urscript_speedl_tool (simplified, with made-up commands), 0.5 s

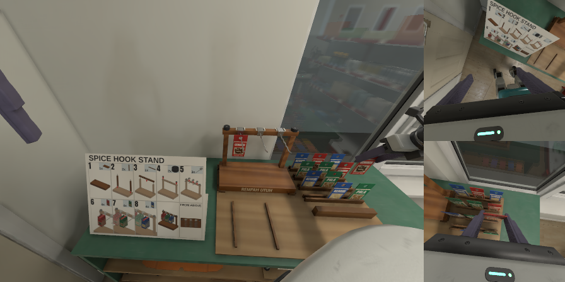R 608 399 432, 3 87 49, 100 0 -5, 58. L -303 107 134, 0 100 0, 87 0 50, 128. Base. Head -30 36. Camera 1386, 0 59 81, 100 0 0

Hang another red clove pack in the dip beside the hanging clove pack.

right: speedl(in_tool([-0.001, -0.133, -0.059, 0.00, 0.00, 0.00]), a=5)
right: rq_move(148)
left: speedl(in_tool([0.000, 0.000, 0.000, 0.00, 0.00, 0.00]), a=5)
left: rq_move(0)
set_base([0.000, 0.000, 0.000])
set_head([0.00, 0.00])
